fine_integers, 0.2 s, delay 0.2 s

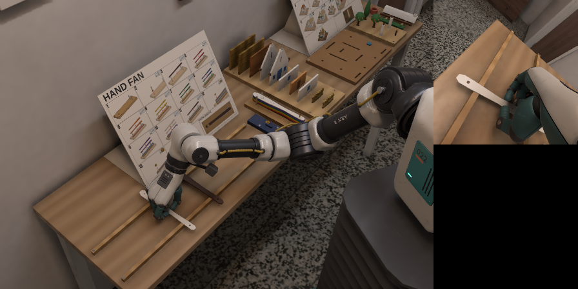R 522 -351 788, -1 0 -100, 86 50 -1, 2, tips 17 33 106, 19 58 107, 6 43 72, -10 40 64, -21 39 58. Base. Camera 659 438 1866, -23 -66 -72, -94 33 0
52243,-35120,78821,-15619,-27180,116,249,1733,3302,10582,1861,5759,10745,586,4342,7199,-999,4037,6406,-2148,3908,5769,0,0,0

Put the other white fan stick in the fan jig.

52229,-35152,79234,-15618,-27182,113,57,1737,3495,10529,1856,5473,10692,581,4335,7071,-998,4136,6230,-2143,4007,5644,0,0,1
